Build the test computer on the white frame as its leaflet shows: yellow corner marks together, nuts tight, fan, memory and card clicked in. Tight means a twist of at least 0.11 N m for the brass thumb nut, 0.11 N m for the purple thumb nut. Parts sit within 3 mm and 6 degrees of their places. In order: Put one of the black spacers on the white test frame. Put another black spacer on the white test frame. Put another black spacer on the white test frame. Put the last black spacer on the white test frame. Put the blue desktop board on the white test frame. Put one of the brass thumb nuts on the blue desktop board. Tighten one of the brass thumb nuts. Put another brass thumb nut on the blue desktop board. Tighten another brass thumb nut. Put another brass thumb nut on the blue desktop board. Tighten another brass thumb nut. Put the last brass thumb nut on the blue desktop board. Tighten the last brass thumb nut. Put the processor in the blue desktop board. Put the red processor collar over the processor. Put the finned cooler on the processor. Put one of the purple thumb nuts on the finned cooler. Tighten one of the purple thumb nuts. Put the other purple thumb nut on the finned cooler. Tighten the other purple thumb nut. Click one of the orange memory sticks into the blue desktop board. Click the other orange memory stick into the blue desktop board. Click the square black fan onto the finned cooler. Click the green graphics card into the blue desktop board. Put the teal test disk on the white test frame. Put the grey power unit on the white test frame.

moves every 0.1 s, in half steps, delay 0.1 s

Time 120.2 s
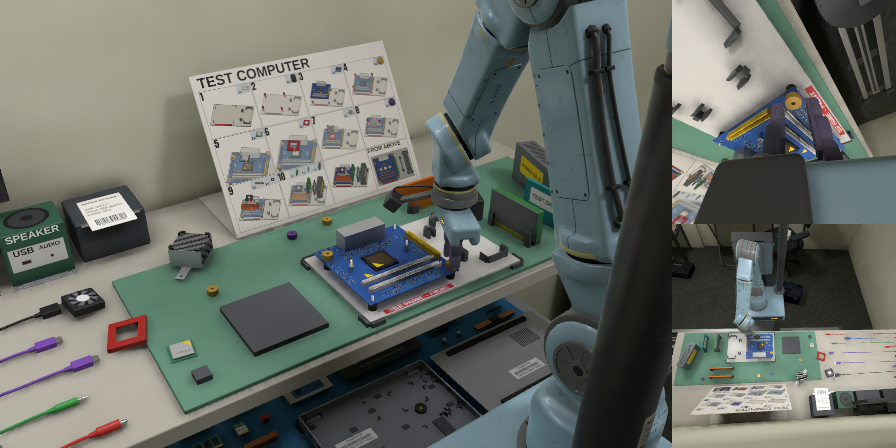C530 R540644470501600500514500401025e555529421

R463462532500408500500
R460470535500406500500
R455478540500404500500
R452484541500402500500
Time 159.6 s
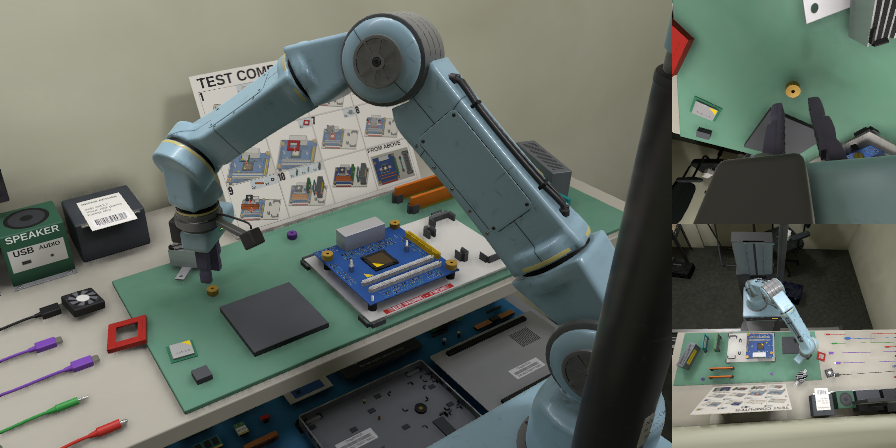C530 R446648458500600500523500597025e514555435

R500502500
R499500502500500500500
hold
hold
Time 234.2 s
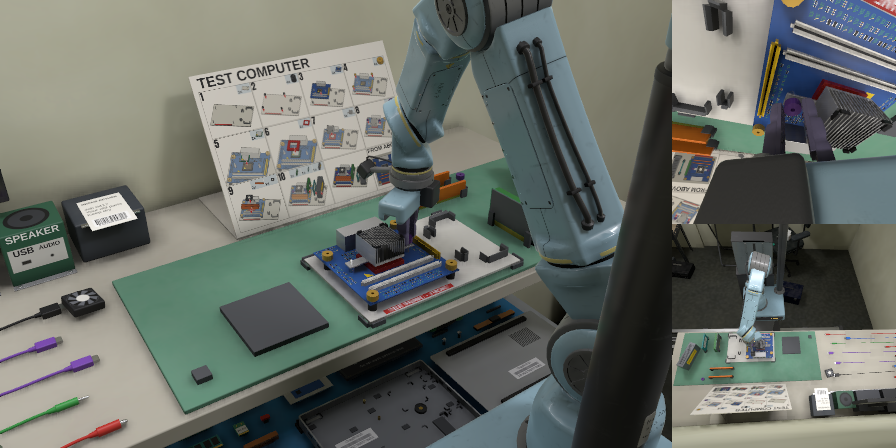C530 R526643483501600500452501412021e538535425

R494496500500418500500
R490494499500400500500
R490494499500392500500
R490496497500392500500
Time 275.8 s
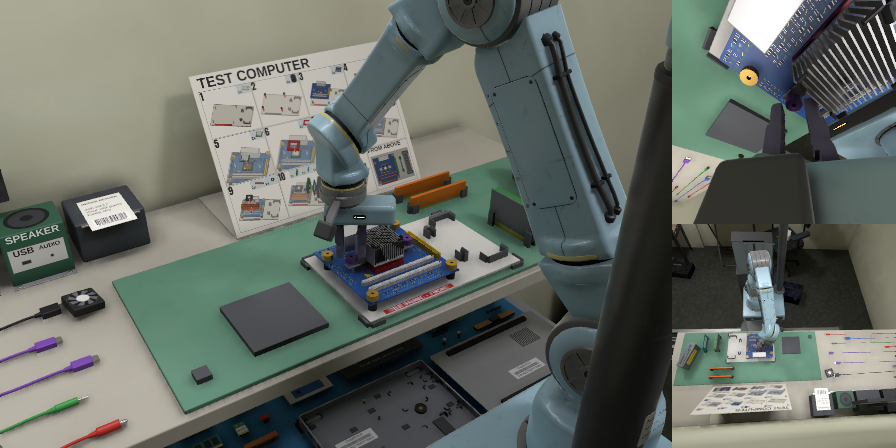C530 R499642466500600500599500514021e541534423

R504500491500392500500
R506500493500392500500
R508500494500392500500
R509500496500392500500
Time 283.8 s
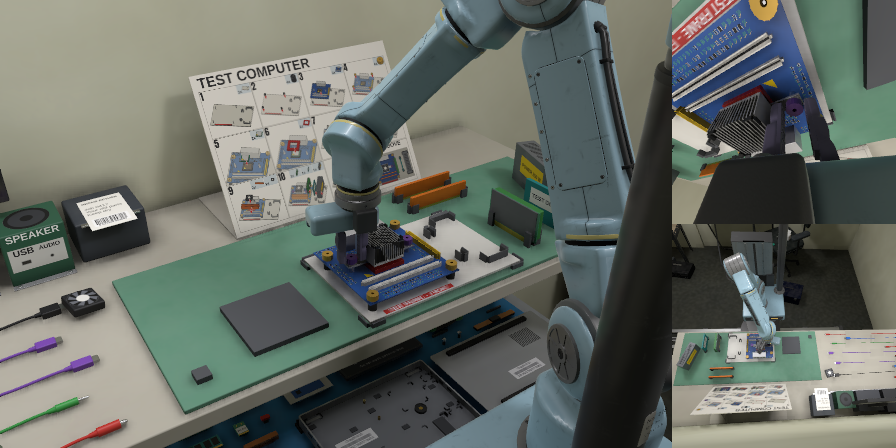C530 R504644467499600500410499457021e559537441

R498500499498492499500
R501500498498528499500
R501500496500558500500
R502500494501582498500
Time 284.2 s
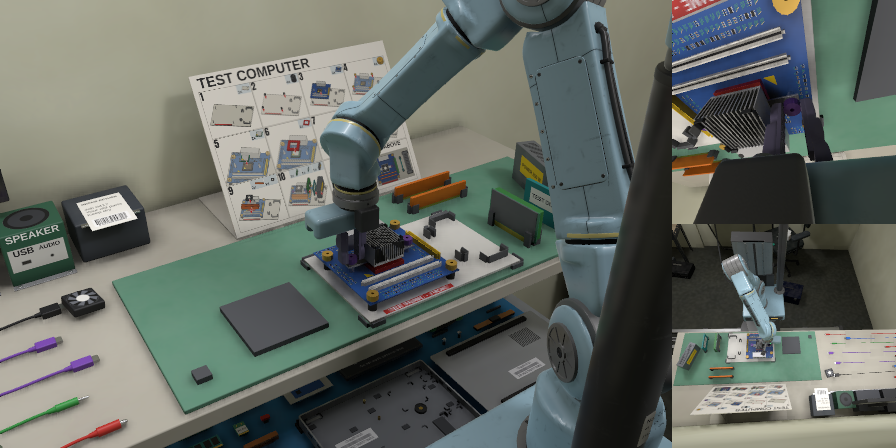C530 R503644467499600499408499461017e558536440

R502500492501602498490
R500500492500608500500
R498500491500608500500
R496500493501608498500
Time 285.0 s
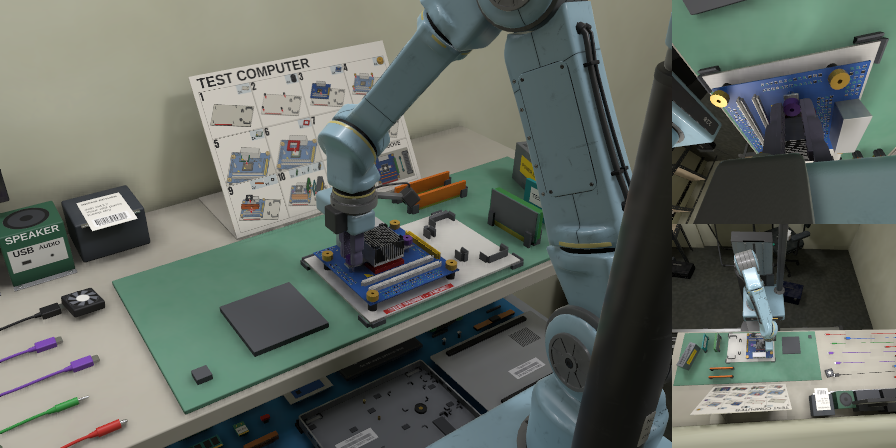C530 R502644464499600500464500593017e549534430

R492500498501608498500
R492500500500608500500
R493500502500606500500
R493500504500608500500
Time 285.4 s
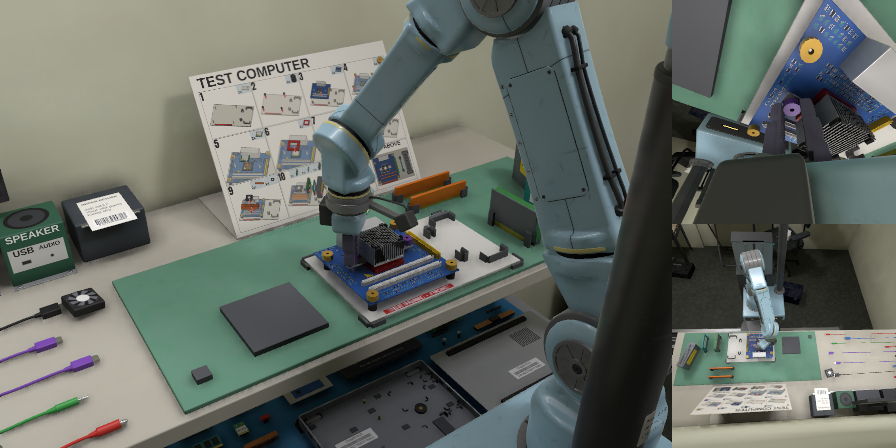C530 R500644464500600500544500590017e544534426

R495500505500610500500
R497500505500606500500
R496500507500606500500
R498500508500608500500
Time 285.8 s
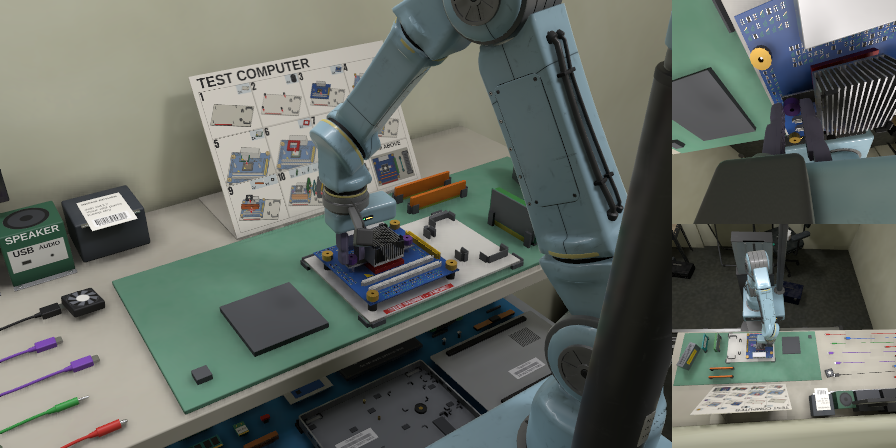C530 R499644465500600501593500537017e540534424

R500500508500610500500
R502500507498606499500
R504500507500608500500
R505500505500608500500
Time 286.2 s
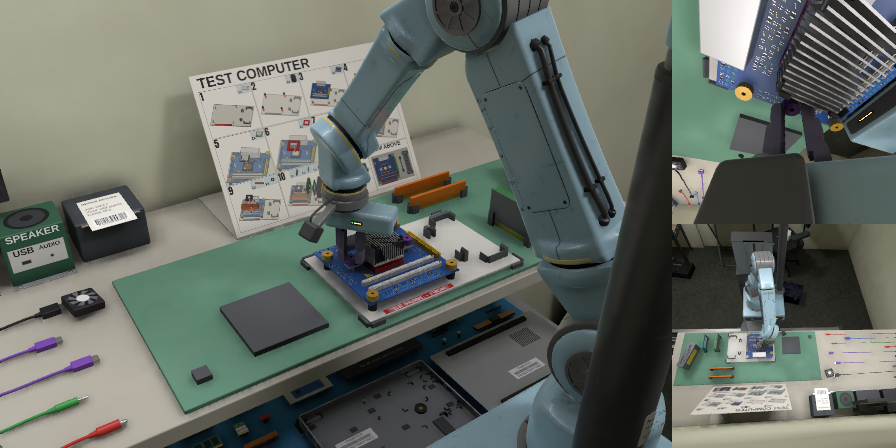C530 R500644467500600500585500448017e534535420

R507500506500610500500
R507500504500608500500
R508500502500606500500
R506500502500588500500
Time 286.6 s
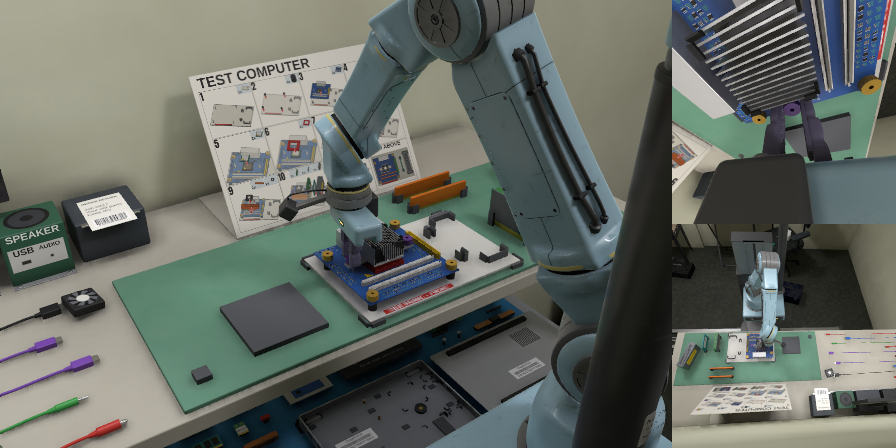C530 R501644468500600501528501404017e531536416

R504500499500568500500
R502500501500538500500
hold
R500500500
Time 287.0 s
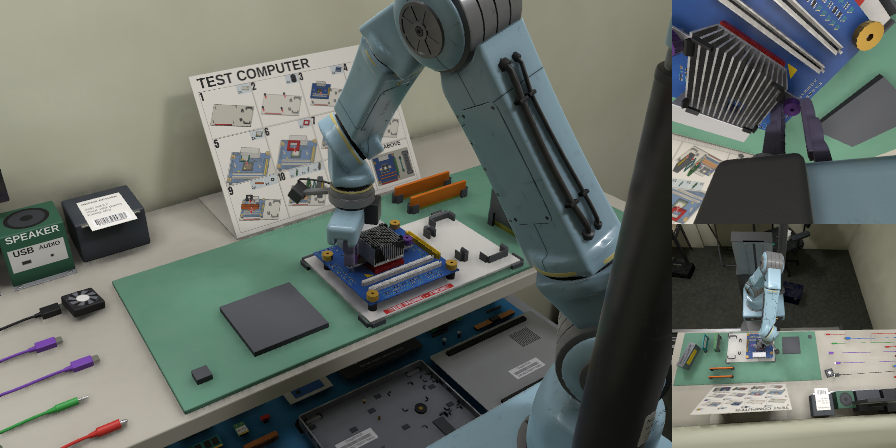C530 R502644468500600501477501403017e527537414

hold
R500500500500500500510
R499500502500500500504
R501500502500496500500
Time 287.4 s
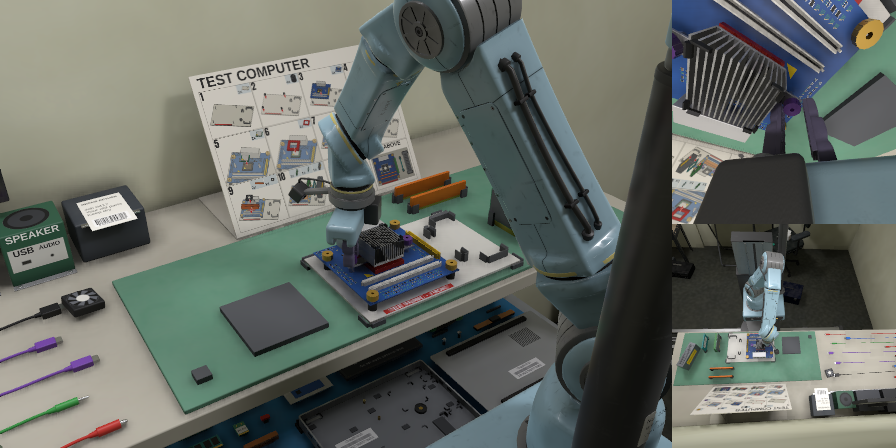C530 R502644469500600501476501403024e527537413

R499500502500472500500
R495500503500444500500
R491498502500418500500
R492494498500400500500
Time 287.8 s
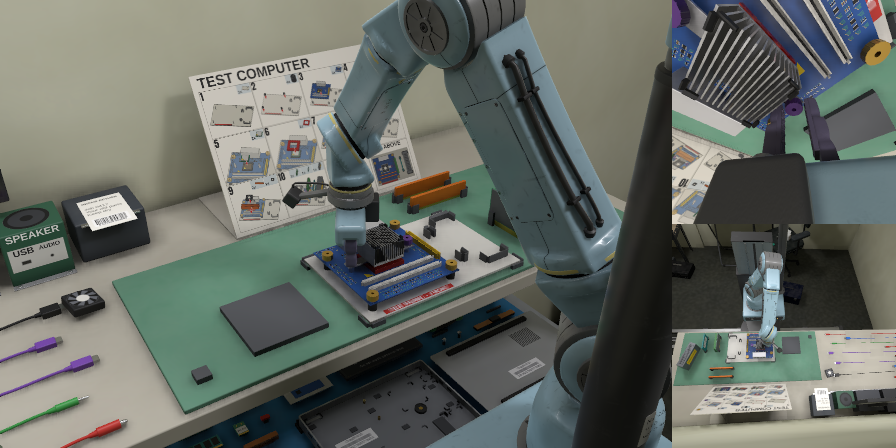C530 R501644469500600501506501400021e529536415

R491494496500392500500
R491494494500392500500
R491496494500392500500
R496496493500394500500
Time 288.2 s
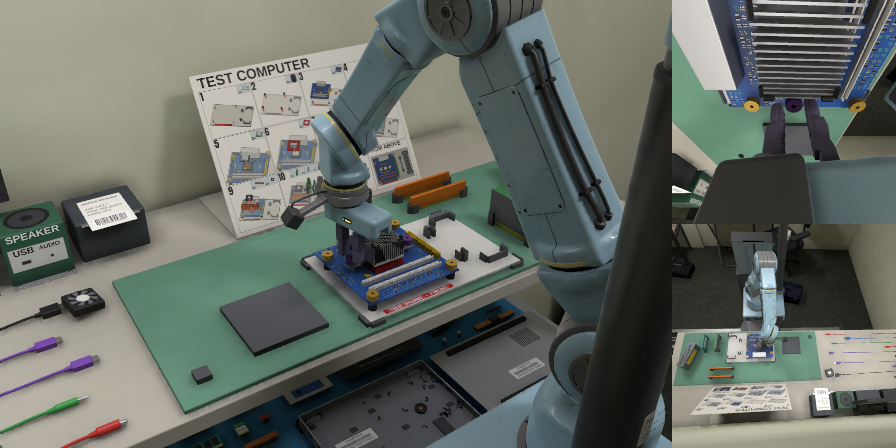C530 R499642468500600501583501444021e535535419

R496498491500392500500
R499498489500390500500
R501500490500390500500
R503500490500394500500
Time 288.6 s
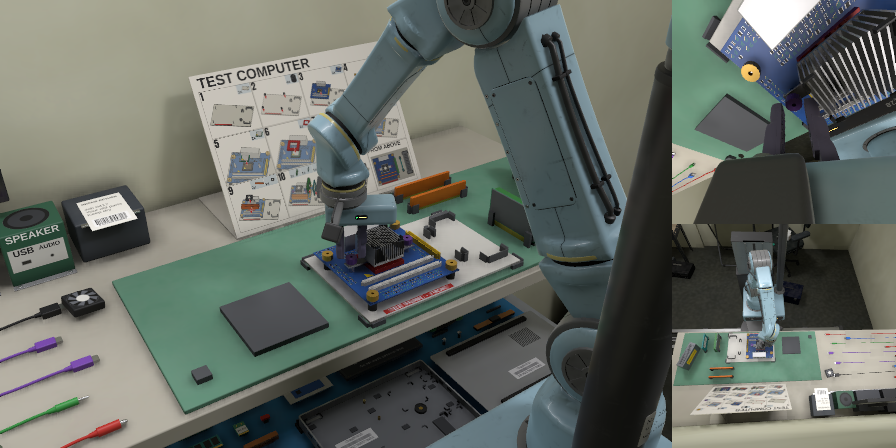C530 R499642466500600500597500525021e540534422

R504500491500392500500
R506500491500392500500
R508500494500392500500
R509500496500390500500
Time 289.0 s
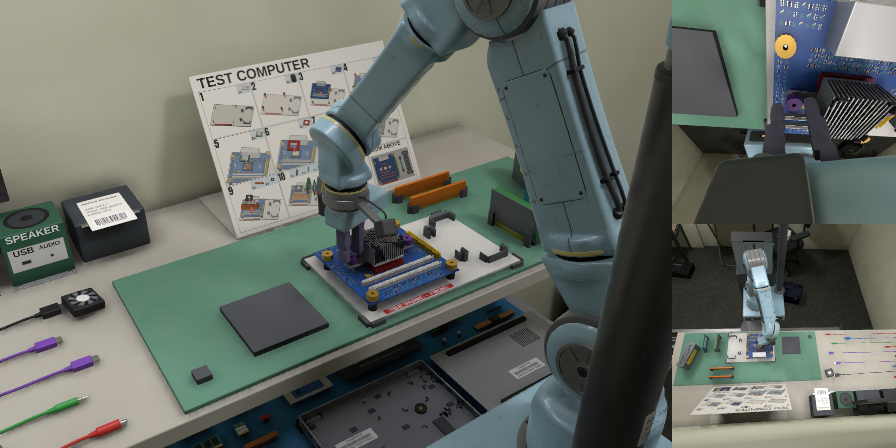C530 R500642464500600500548500588021e545533425

R511500497500390500500
R511500499500392500500
R510500503500392500500
R509502504500392500500
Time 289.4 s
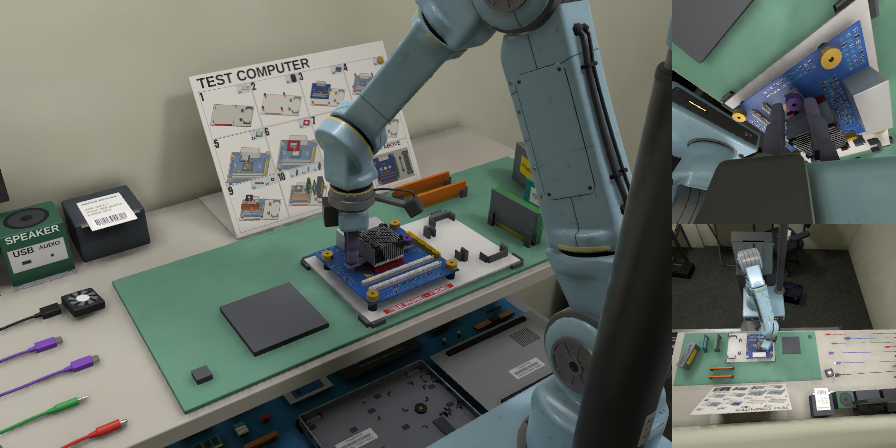C530 R502642463500600500476500597021e548533428

R509506504500392500500
R507506506500394500500
R506506510499394502500
R504506509499392502500
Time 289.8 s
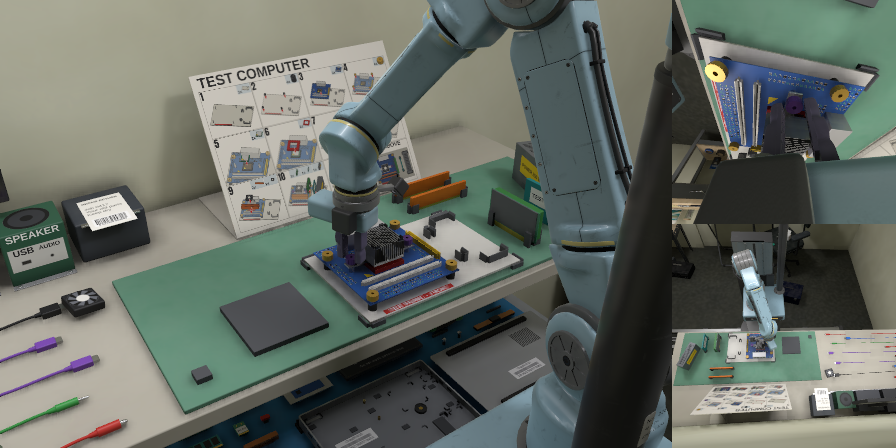C530 R504643465499600500408500539021e554534434

R502506509500392500500
R499502510500398500500
R497500510500410500500
R498500506500432500490
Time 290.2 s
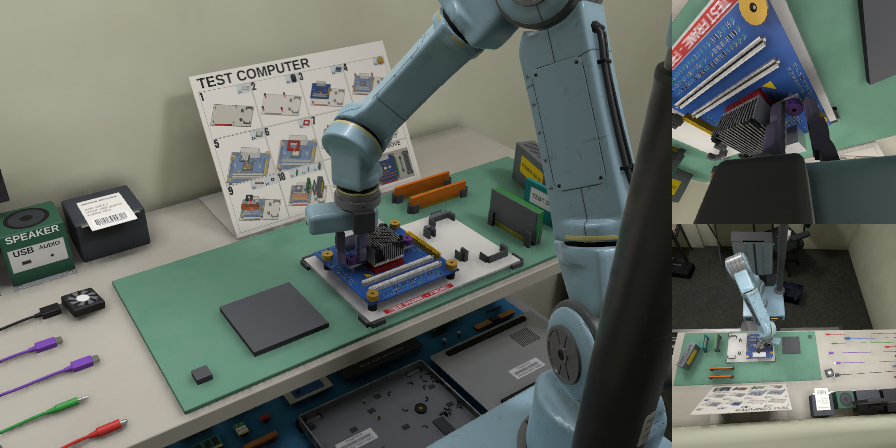C530 R504644467499600500407499463021e558536440

R496500501500464500500
R496500499498492499500
R501500498498526499500
R501500496500556500500
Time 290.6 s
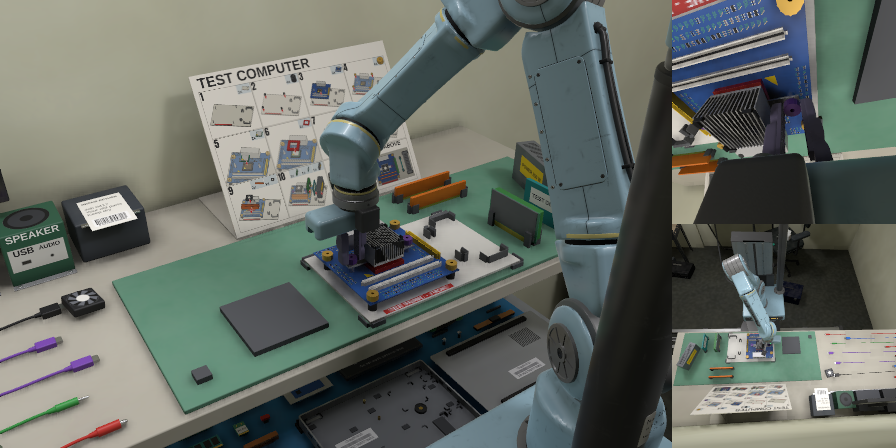C530 R503644467499600499411499455017e558537441

R502500494500584500500
R502500494500602500490
R500500494501608498500
R498500493501610498500
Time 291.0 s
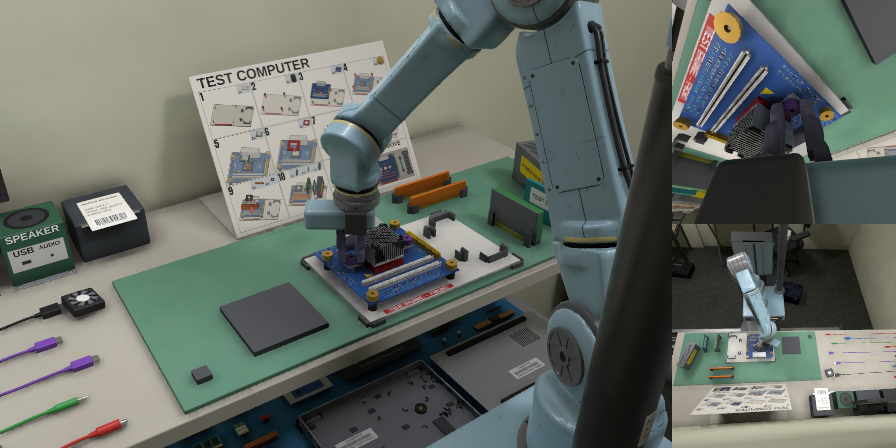C530 R503644466499600499401499515017e555535437

R498500493502608499500
R495500495502606499500
R495500495500610500500
R493500496500610500500
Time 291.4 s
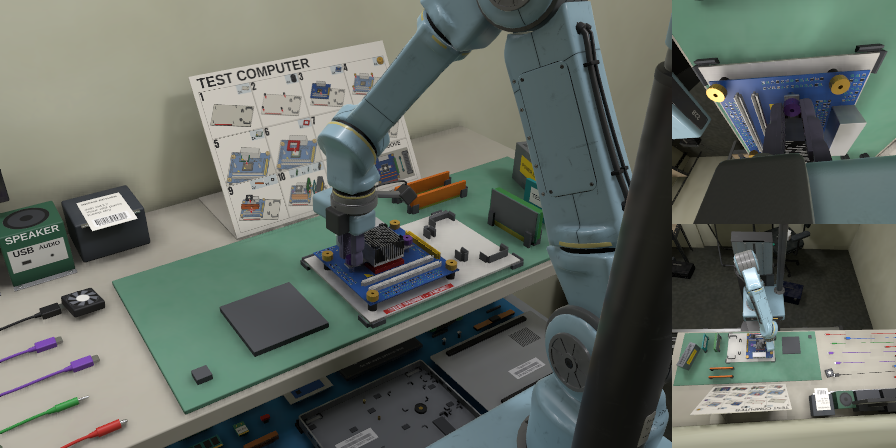C530 R502644464499600500445500584016e550534432

R492500498500608500500
R494500498500608500500
R494500500500606500500
R493500502498602499500
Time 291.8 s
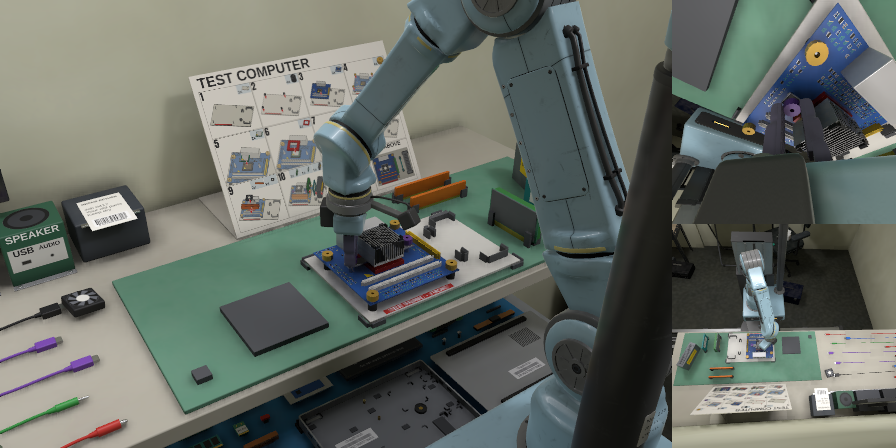C530 R500644464499600500534500594016e545534427

R496500501498578499500
R498500501500550500500
R498500499500538500500
R498500499498536499500
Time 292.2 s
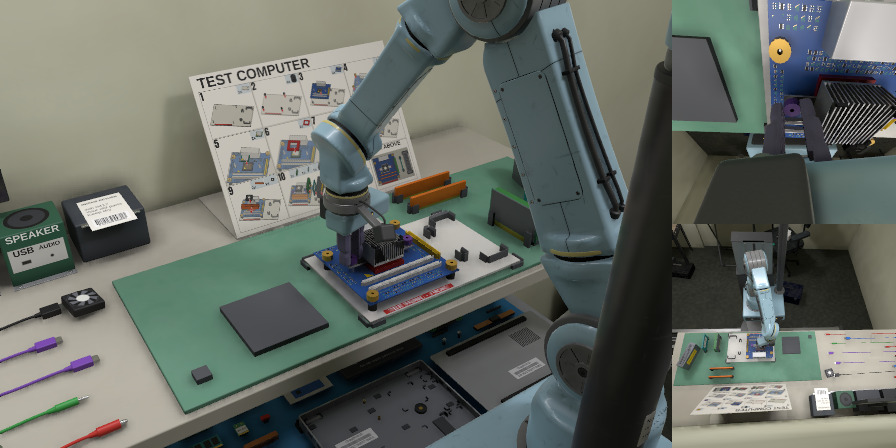C530 R500644465499600501573500568016e542534425

R498500499498536499500
R499500502500540500500
R497500503500566500500
R498500506500594500500
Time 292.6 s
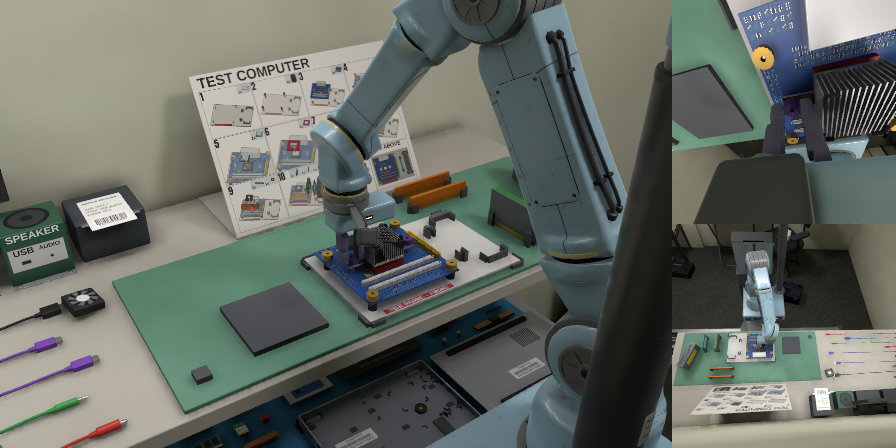C530 R499644466500600501593500537016e540534424

R498500506498606499500
R500500506498606499500
R502500507500608500500
R502500507500608500500
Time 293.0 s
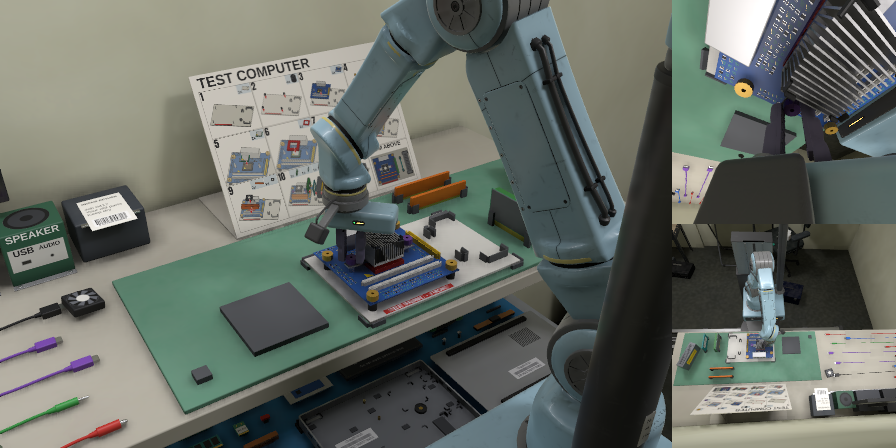C530 R500644467500600501590500456016e535535420

R505500505500608500500
R505500503500606500500
R505500503500608500500
R506500502500604500500
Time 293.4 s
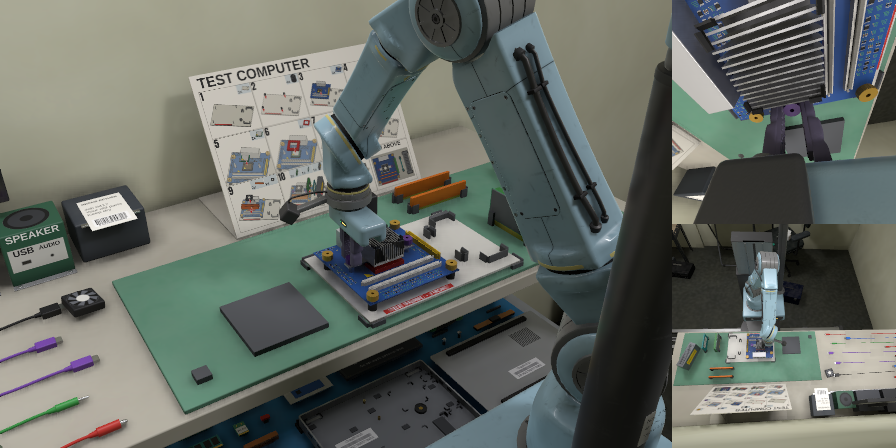C530 R501644468500600501539501408016e531536417

R506500502500590500500e474508479
R504500501500568500500
R502500501500540500500
hold
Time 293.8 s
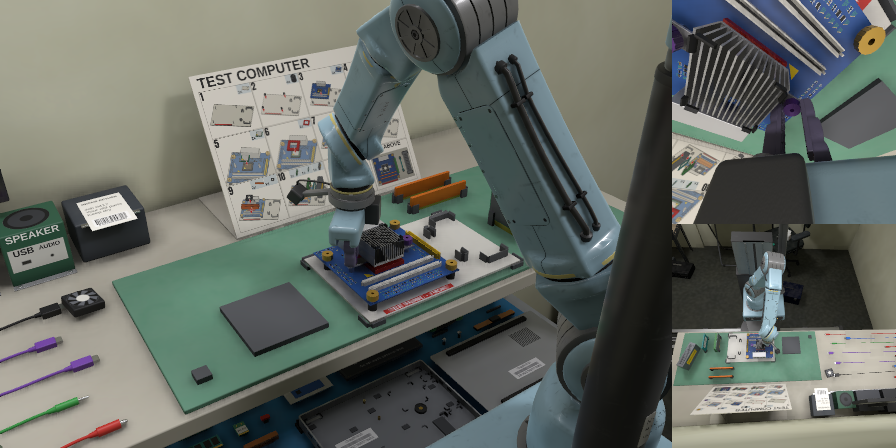C530 R502644468501600501477501403016e526537413

hold
R499500502500500500510
R499500504500494500504
R497500503500470500500
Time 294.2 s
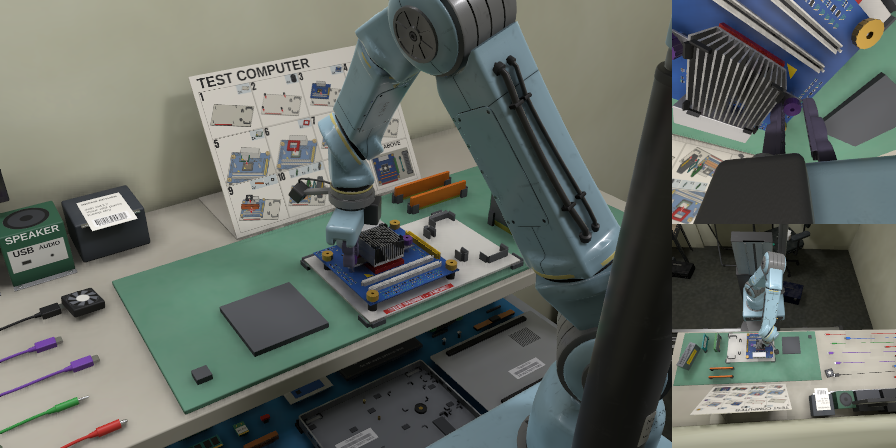C530 R502644469501600501477501403021e526537413

R497500503500444500500
R494496500500418500500
R490494497500398500500
R491492496500390500500
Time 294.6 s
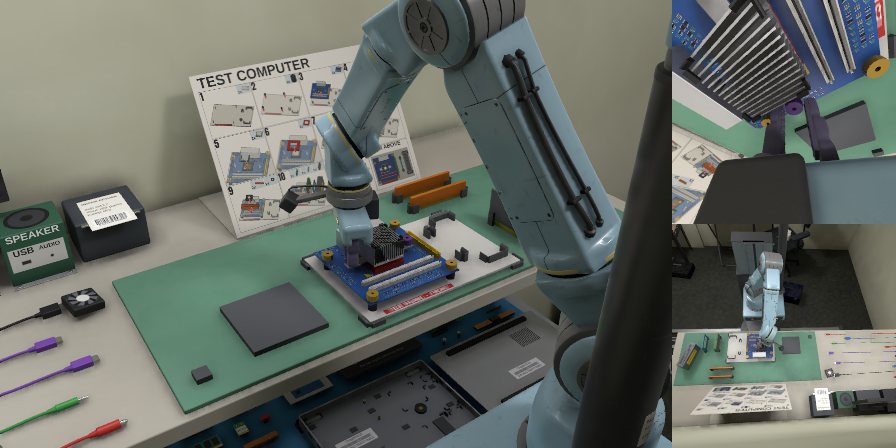C530 R500643469500600501536501407021e530536416

R491494494500392500500
R494496492498390499500
R496498493498390499500
R496500491500390500500
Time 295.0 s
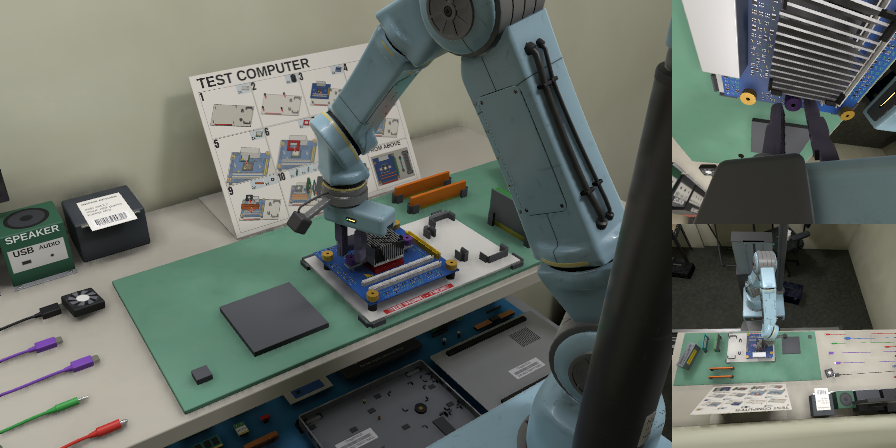C530 R499642467500600500589500454021e534535419

R499500489500390500500
R501500490500390500500
R503500490500392500500
R504498491500390500500
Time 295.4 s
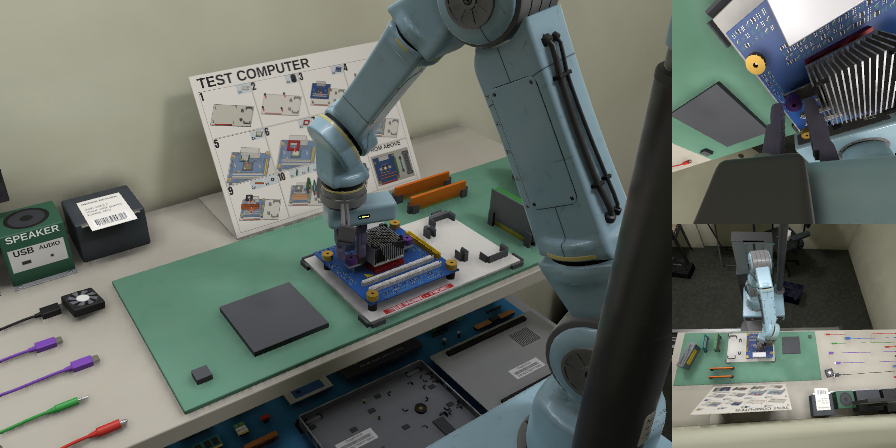C530 R499642465500600500593500536021e539534422

R506498493500390500500
R510500494500390500500
R510502494500390500500
R509504498500392500500
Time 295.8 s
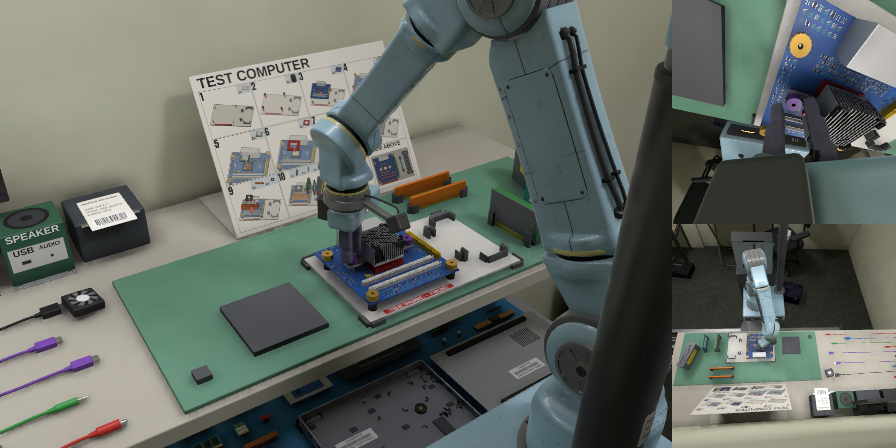C530 R501642464500600500525500597021e545533426

R510506501500392500500
R512506503499390502500
R510506503499392502500
R509506506500390500500
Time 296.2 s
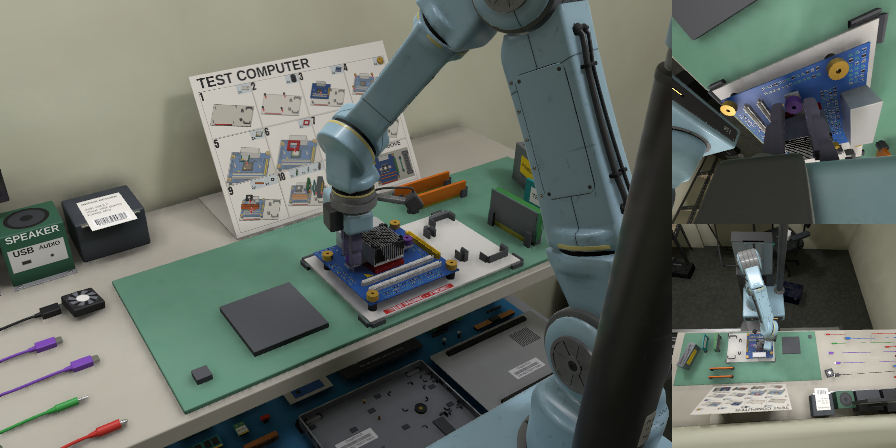C530 R503643464499600500445500584021e550533430

R506504508500392500500
R504500507500410500500
R503500505500432500490
R499500504500460500500
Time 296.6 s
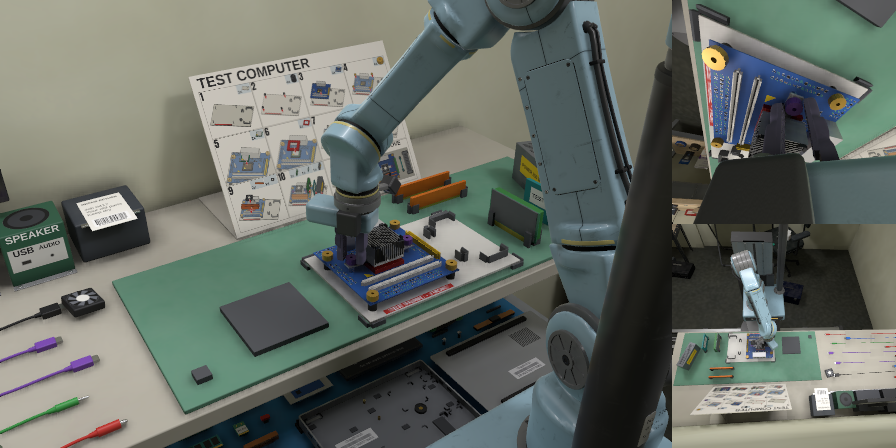C530 R504644465499600500404499529021e553534434

R498500501500492500500
R499500498500528500500
R499500496500558500500
R497500495500586500500
